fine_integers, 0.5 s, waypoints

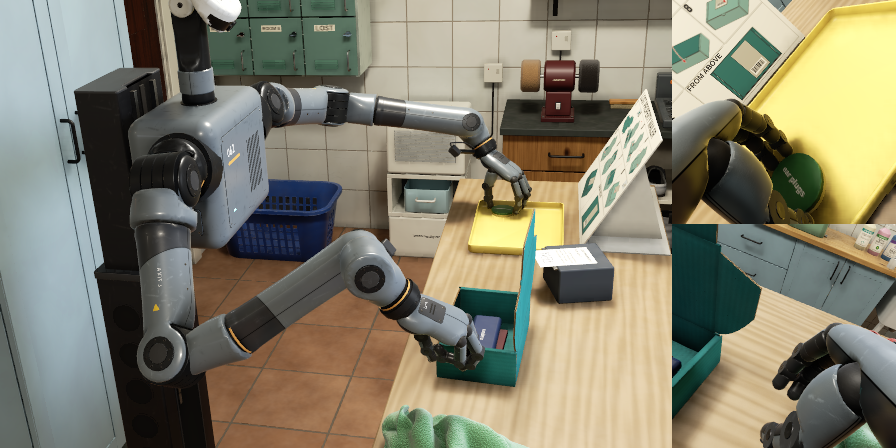R 554 -302 962, 1 31 -95, 100 -5 0, 32, tips 17 22 123, 26 71 125, 6 71 124, -13 40 67. L 580 570 864, 1 1 -100, -94 33 -1, 52, tips 17 -11 124, 27 -81 125, 6 -78 125, -15 -77 121. Base. Camera 703 -1454 1688, -25 89 -39, 97 24 -5
55362,-30182,96229,-21044,-19947,-3367,3235,1656,2201,12337,2568,7073,12491,560,7099,12446,-1312,4045,6685,58046,57011,86390,-18127,25501,21,5221,1671,-1076,12392,2667,-8120,12487,560,-7773,12476,-1528,-7709,12103,0,0,0

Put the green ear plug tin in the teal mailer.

55388,-30177,96201,-21043,-19946,-3366,3246,1645,2162,12335,2527,7082,12488,560,7069,12442,-1333,4054,6612,58063,57001,86377,-18127,25502,20,2150,1803,-3187,12082,2553,-6564,12274,560,-7035,12299,-1508,-7132,12105,0,1,1
